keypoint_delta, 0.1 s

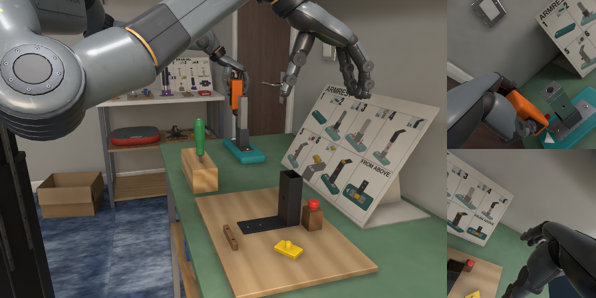R 161 78 539, 0 100 0, 100 0 4, 96, tips 17 -13 122, 29 106 124, 6 107 125, -18 107 121. L 46 179 1212, 4 100 -2, -99 3 -15, 35, tips 22 -21 123, 26 -74 125, 6 -71 124, -14 -43 56. Camera 400, 0 32 95, 100 1 0

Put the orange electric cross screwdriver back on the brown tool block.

R500500499 L492488500515500504486501497t503463486i499520495m500517494r500501501
